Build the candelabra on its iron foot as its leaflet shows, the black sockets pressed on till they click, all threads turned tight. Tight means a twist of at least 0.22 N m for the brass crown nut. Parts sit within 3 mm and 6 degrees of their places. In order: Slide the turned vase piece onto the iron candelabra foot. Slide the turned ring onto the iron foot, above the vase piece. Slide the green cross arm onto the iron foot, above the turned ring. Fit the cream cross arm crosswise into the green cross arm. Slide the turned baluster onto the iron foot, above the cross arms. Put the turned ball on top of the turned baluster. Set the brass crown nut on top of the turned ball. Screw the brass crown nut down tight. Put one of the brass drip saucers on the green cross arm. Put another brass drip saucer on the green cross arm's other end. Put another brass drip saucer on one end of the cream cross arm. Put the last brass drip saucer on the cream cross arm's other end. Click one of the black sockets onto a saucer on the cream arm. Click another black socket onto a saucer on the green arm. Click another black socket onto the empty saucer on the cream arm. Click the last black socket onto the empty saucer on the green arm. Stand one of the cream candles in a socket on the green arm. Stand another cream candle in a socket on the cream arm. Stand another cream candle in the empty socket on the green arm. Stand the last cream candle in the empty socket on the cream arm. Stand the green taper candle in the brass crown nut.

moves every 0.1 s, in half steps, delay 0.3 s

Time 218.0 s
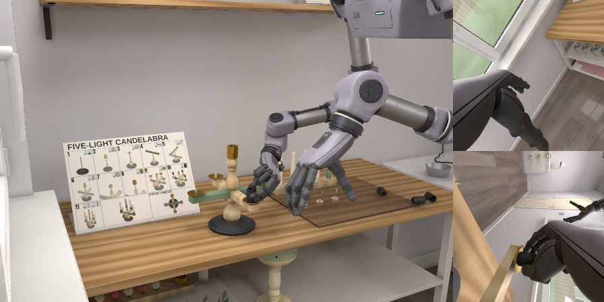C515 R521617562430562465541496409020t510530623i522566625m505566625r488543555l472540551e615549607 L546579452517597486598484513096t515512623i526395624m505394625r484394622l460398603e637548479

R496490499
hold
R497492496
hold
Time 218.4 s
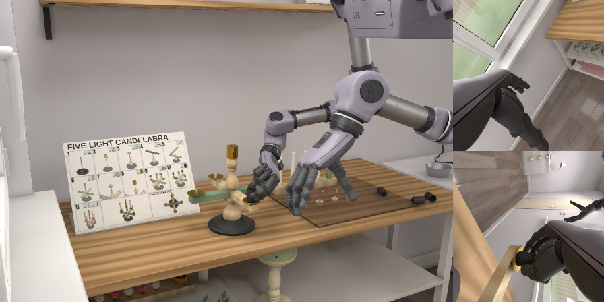C515 R521616562431564466542497409021t512530624i522566625m505566625r488543555l472540551e614549607 L547579452517597486598484513096t515512623i526395624m505394625r484394622l460398603e637548478

Rt506540481
R498494498
R498498498
R498502498t504531487i499484495m500486494
Rt501511497i500494499m500495498
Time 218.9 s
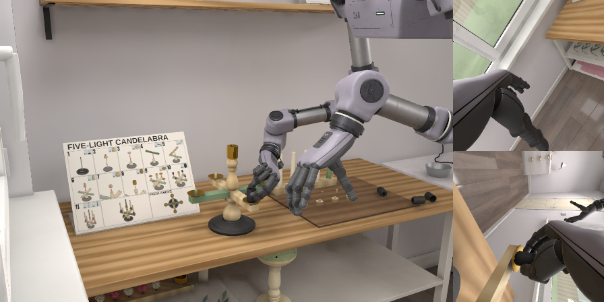C515 R521616562431564466542497409021t512530624i522566625m505565625r488543555l472540551e614549606 L547579452517597486598484513096t515512623i526395624m505394625r484394622l460398603e637548478

Rt501500500i500501500m500501500
Rt501499500
Ri500501500
R498502498t500500499m500501500
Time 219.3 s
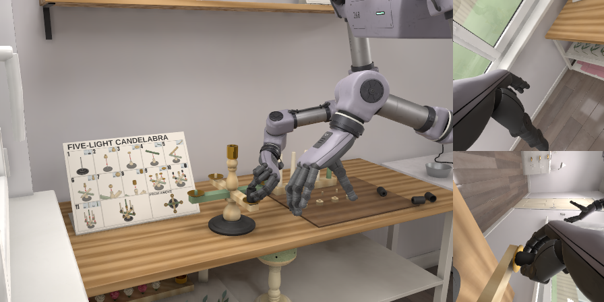C515 R521616562431563466542497409023t512528624i522567625m505566625r488543555l472540551e614549606 L547579452517597486598484513096t515512623i526395624m505394625r484394622l460398603e637548478

Rt500498500i500502500m500503500
Rt501494500i501506500m500505500r500499503l500499502
Rt502494500m500503500r500497506l500499504
Rt502497500i500503500m500501500r500497506l500499504
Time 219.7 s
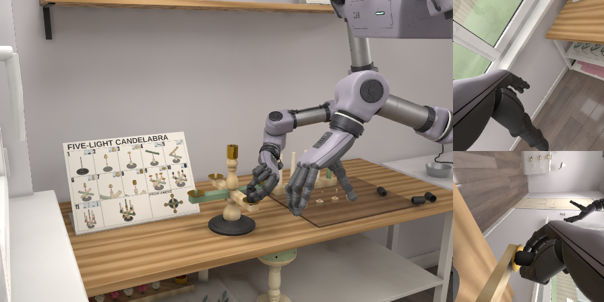C515 R520616562430563466542497409027t513526624i522568625m505568625r488543555l472540551e614549606 L546579452517597486598484513096t515512623i526395624m505394625r484394622l460398603e637548478

R502498502t501498500i500501500m500501500r500498506l500499505
R511488506m500502500r500500505l500499504
R522476512i500499500l500499504
R531468515r500500502
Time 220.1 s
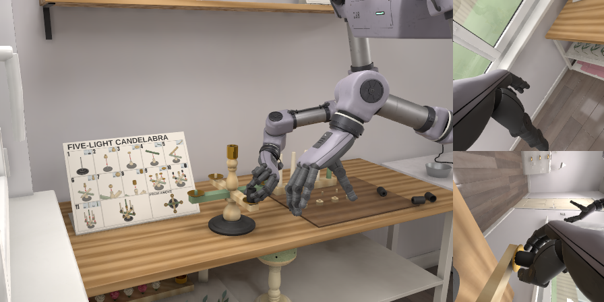C515 R520616562431563466542497409036t515521624i523574625m505571625r489540562l473539555e614549606 L546579452517597486598484513096t515512623i526395624m505394625r484394622l460398603e637548478

R531466515
R524472512
R515482507
R507490503
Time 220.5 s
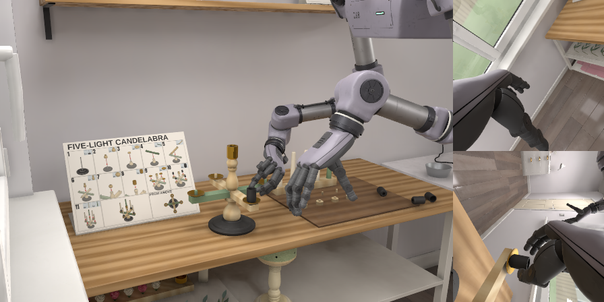C515 R526610564431563466542497409037t515521624i523573625m505573625r489540566l473538559e621547610 L546579452517597486598484513096t515512623i526395624m505394625r484394622l460398603e637548478

R502496502
hold
hold
hold
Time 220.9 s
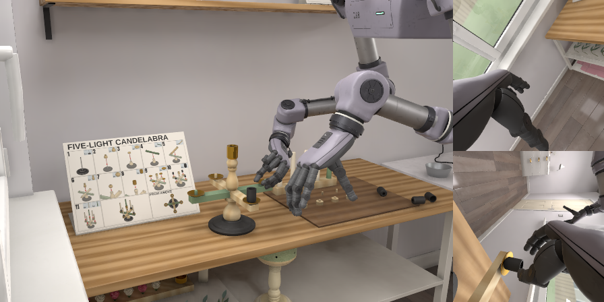C515 R528607565431563466542497409037t514521624i523573625m505573625r489540566l473538559e624545612 L546579452517597486598484513096t515512623i526395624m505394625r484394622l460398603e637548478

B499500499
B491500492
B477501479
B462502464
B451502453
B444502447
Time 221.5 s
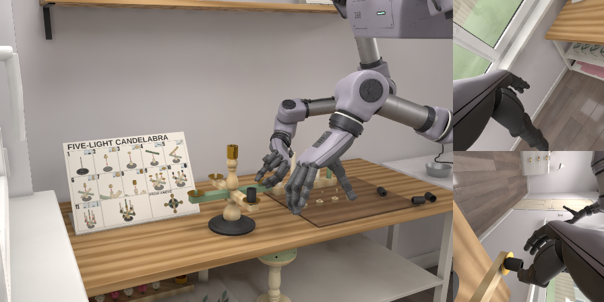C515 R532607568430563468540497408037t514521624i523573625m505573625r489540566l473538559e630545612 L547578454517597485598485510096t515512623i526395624m505394625r484394622l460398603e640548478

B443503446
B448503451
B460502462
B475501476
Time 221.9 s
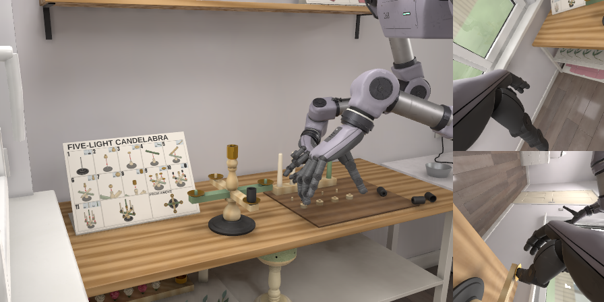C515 R560607582426563478526497403037t514521624i523573625m505573625r489540566l473538559e662545611 L558579467515597483599484495096t515512623i526395624m505394625r484394622l460398603e652548477

B491501490
hold
hold
hold
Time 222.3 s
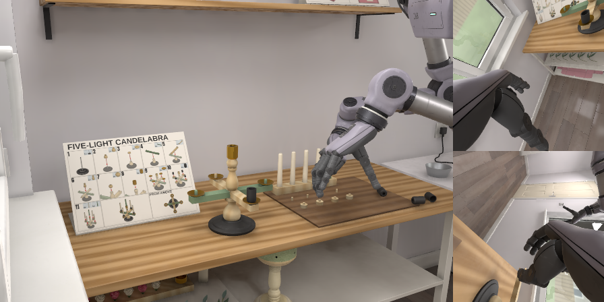C515 R576607587424563484518497402037t515521624i523573625m505573625r489540566l473538559e679545608 L564579473513597482598484487096t515512623i526395624m505394625r484394622l460398603e658548475

hold
hold
R523518516513496496500t500498500i500503500m500502500
R549538534527490491500t500497500m500503500
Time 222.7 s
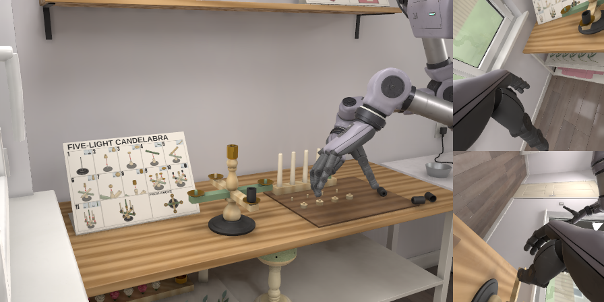C515 R574607587424563484518497402037t515521624i523573625m505573625r489540566l473538559e678545608 L563579472513597482598484488096t515512623i526395624m505394625r484394622l460398603e658548475

R574554550538486485500
R590562562545484480500
R599562566547484478500
R601556568547482476500
